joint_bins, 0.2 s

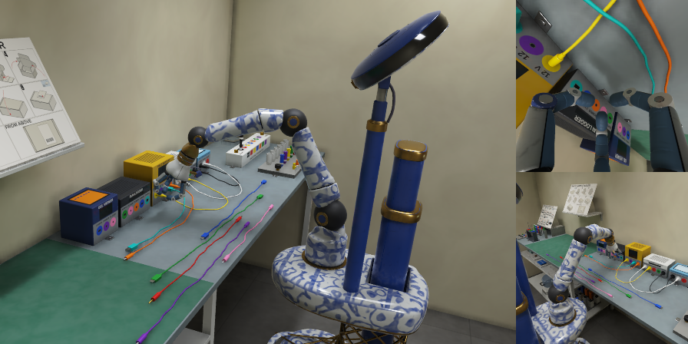R joints 19 27 38 89 -17 43 -97, 640 115 882, 43 17 -88, -47 88 -6, 24, tips 0 -20 133, 18 10 133, -17 10 133. Torso joints 331. Base. Camera -182 1572 1573, 29 -90 -33, -94 -34 8

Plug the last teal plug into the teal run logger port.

112 131 121 119 139 138 172 44 128 128 128 128 128 128 128 128 128 128 128 128 128
